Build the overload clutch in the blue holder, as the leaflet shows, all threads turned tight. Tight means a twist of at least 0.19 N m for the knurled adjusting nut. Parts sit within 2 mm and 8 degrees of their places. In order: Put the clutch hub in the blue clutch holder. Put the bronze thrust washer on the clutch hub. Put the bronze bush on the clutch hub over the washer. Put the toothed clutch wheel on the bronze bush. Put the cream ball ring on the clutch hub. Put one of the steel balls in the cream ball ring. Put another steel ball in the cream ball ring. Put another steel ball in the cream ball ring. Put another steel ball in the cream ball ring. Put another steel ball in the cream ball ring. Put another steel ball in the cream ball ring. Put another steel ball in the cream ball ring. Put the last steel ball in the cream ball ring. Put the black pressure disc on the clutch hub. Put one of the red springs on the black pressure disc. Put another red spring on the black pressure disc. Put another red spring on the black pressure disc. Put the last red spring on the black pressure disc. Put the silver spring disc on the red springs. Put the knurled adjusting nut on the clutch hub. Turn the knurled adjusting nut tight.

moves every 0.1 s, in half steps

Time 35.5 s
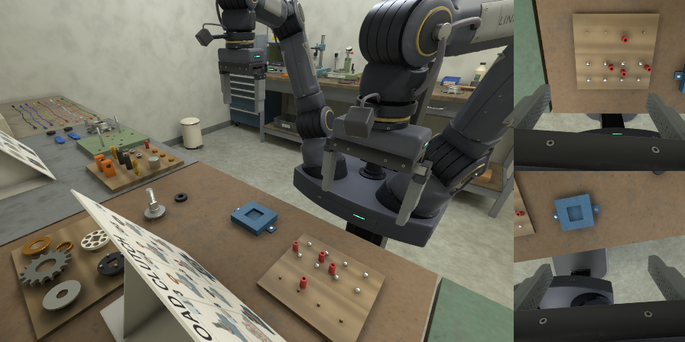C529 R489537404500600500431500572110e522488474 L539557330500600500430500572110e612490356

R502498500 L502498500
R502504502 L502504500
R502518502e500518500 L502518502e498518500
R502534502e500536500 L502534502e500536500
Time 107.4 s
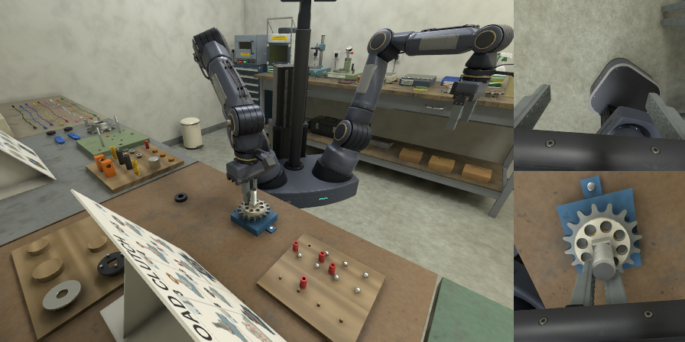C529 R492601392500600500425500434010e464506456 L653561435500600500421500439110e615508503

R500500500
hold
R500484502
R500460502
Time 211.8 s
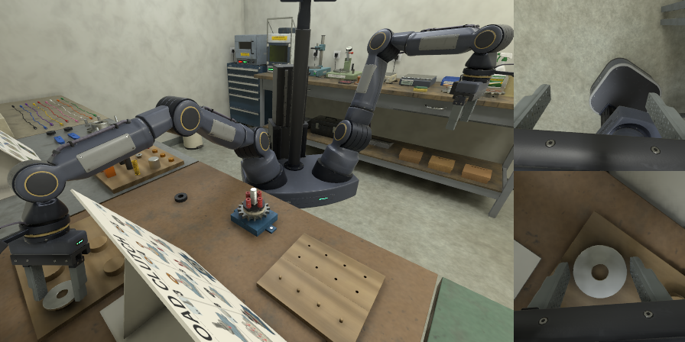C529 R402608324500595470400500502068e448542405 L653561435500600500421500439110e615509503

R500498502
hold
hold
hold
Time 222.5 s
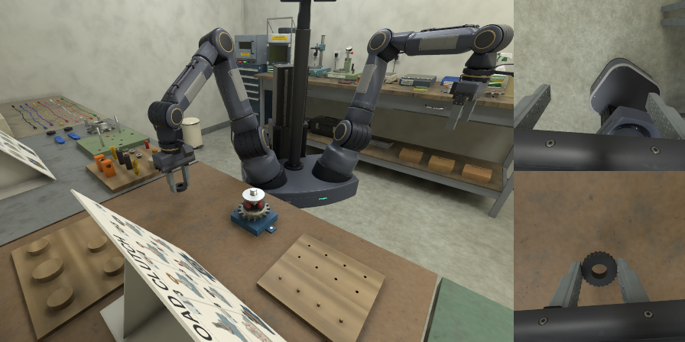C529 R437602412500600499436500423039e465507476 L653561435500600500421500439110e615509503

R572444470500470500500
R588464463500466498500
R592474460500464498500
R595476459500462500500
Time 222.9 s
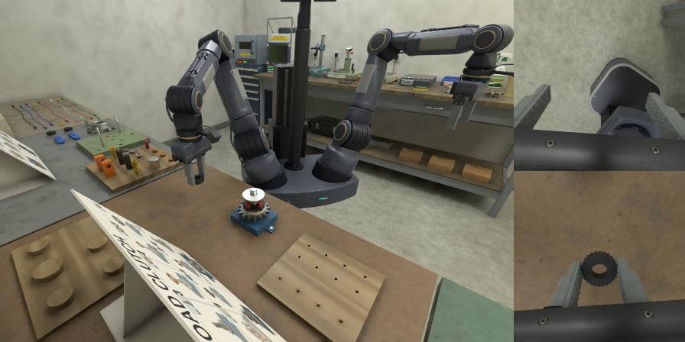C529 R456591404500600500458500409039e463508478 L653561435500600500421500439110e615509503

R593478458500462500500
R593478458500462498500
R595476459500462498500
R595476459500462500500
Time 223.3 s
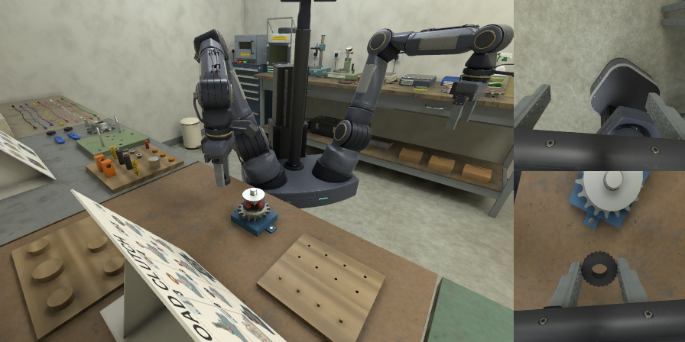C529 R477585394500600500486500401039e462507468 L653561435500600500421500439110e615509503

R592478462500464500500
R578488468498470498500
R556508477498478498500
R532514486500486500500
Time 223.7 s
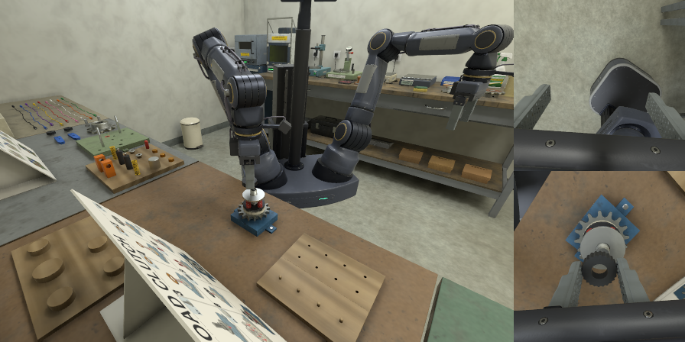C529 R494584387500600500509500400039e463506457 L653561435500600500421500439110e615509503

R511508496500494500500
hold
R498500502
hold
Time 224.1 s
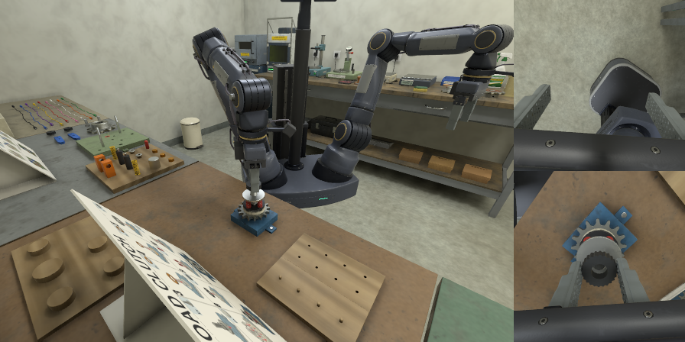C529 R495585386500600500512500401039e464506455 L653561435500600500421500439110e615509503

R498500502
R497500503500502500500
R497504503
R498508502
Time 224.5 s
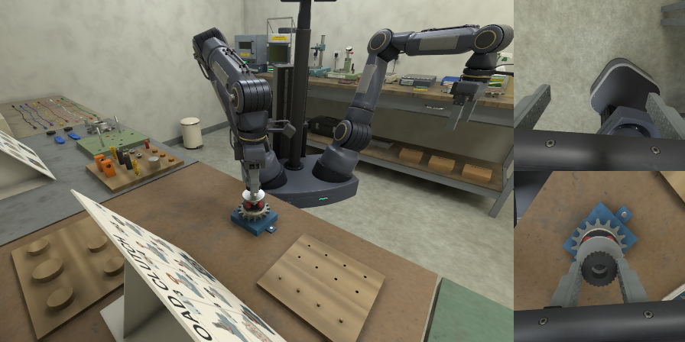C529 R495585386500600500511500401039e464506455 L653561435500600500421500439110e615509503

R498510502
R498510502
R500510502
R500512502
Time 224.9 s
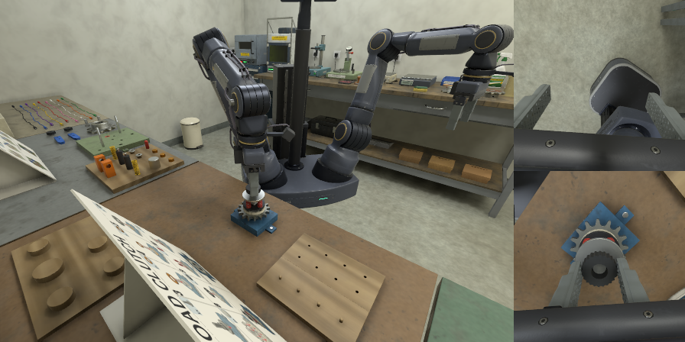C529 R495588386500600500511500401039e464506455 L653561435500600500421500439110e615509503

R498508500
hold
hold
hold
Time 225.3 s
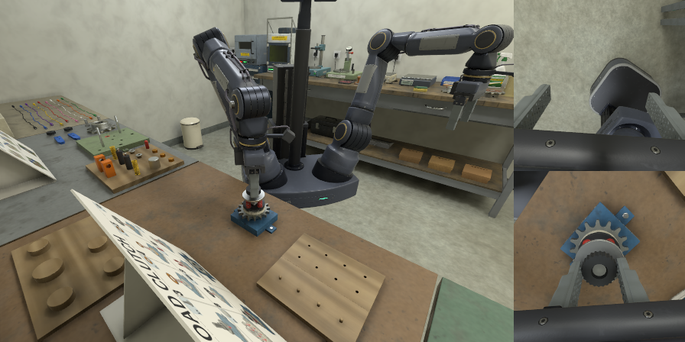C529 R495589386500600500511500401039e464506454 L653561435500600500421500439110e615509503

R498504502500546500500
R498504502500592500500
R498504502500608500500
R498504502500608500500
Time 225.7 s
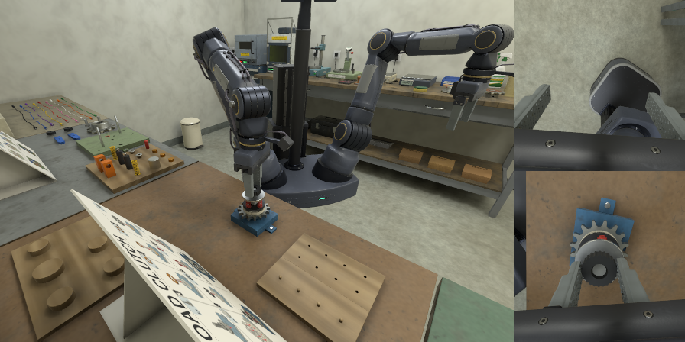C529 R495589386500600500450500414039e464506454 L653561435500600500421500439110e615509503

R498502502500608500500
R498502502500610500500
R498502502500608500500
R498502502500610500500
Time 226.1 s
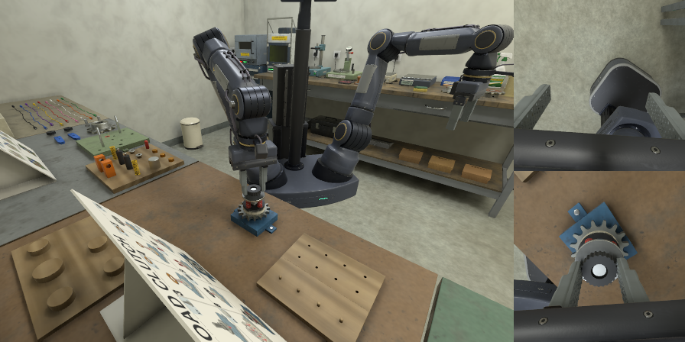C529 R495589386500600500405500468039e464506454 L653561435500600500421500439110e615509503

R498502502500610500500
R498502502500610500500
R498502502500608500500
R498502502500610500500
